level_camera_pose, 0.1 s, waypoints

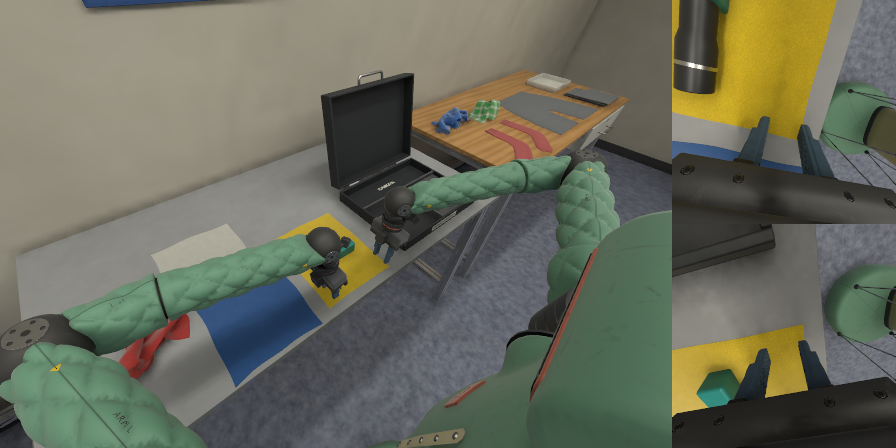R 176 732 630, -11 99 -9, 64 0 -77, 36. L 12 730 495, 11 99 9, 64 0 -77, 36. Base. Camera 772, 3 69 72, 100 -4 0
R544683407489599491564500423036 L503683374511599509564500423036 B500500500

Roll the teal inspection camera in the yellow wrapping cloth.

L503683374510599509564501423036
